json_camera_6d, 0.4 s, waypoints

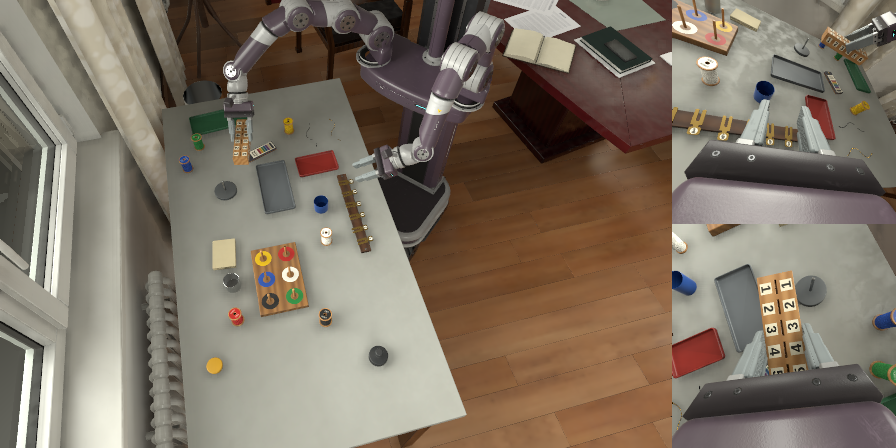R -329 -301 1641, 2 93 37, -100 3 -2, 49. L 75 -171 1550, -88 28 39, -16 -94 32, 41. Base. Camera 1373, 0 -53 -85
{"right": {"position": [-0.329, -0.301, 1.641], "rotation": [0.026, 0.373, -0.928, -0.999, 0.029, -0.016], "gripper": 0.049}, "left": {"position": [0.075, -0.171, 1.550], "rotation": [-0.449, -0.217, -0.867, -0.158, -0.935, 0.316], "gripper": 0.041}, "base": [0.000, 0.000, 0.000]}

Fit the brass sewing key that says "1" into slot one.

{"right": {"position": [-0.328, -0.301, 1.640], "rotation": [0.026, 0.372, -0.928, -0.999, 0.029, -0.016], "gripper": 0.039}, "left": {"position": [0.136, -0.091, 1.592], "rotation": [-0.800, -0.144, -0.582, -0.230, -0.823, 0.519], "gripper": 0.041}, "base": [0.000, 0.000, 0.000]}
